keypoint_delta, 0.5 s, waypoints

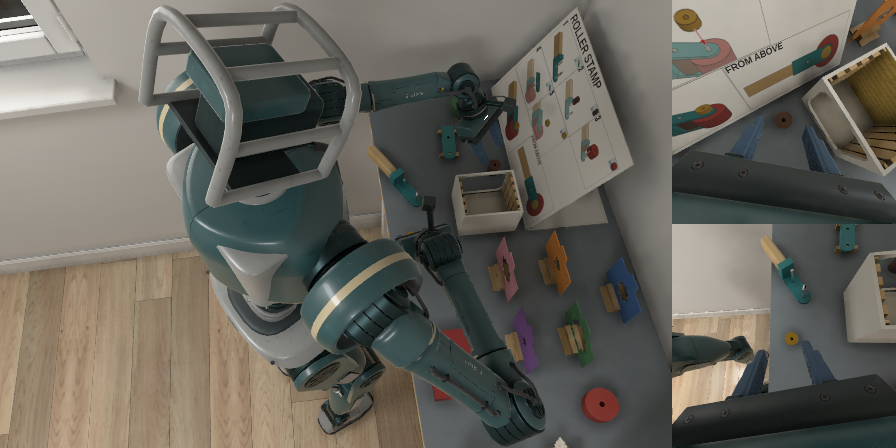R 93 1175 548, -17 82 54, 96 0 29, 48. L 289 1194 777, 40 86 -30, -61 1 -79, 54. Base. Camera 1270, -6 89 44, 100 7 0

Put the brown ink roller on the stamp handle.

R500500500 L514550489498499500499499499 B500500500
